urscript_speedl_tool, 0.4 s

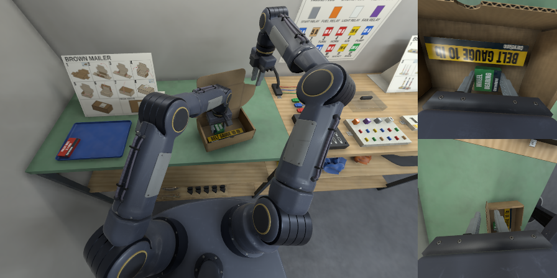R 209 426 598, 0 100 -1, 32 -1 -95, 31. L 46 634 486, 0 100 0, -95 0 -32, 54. Base. Head -9 56. Camera 651, 0 83 56, 100 0 0

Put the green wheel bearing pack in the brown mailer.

speedl(in_tool([0.000, 0.000, 0.000, 0.00, 0.00, 0.00]), a=5) # right
rq_move(184) # right
speedl(in_tool([0.001, 0.001, 0.000, 0.00, 0.00, 0.00]), a=5) # left
rq_move(94) # left
set_base([0.000, 0.000, 0.000])
set_head([0.00, 0.00])
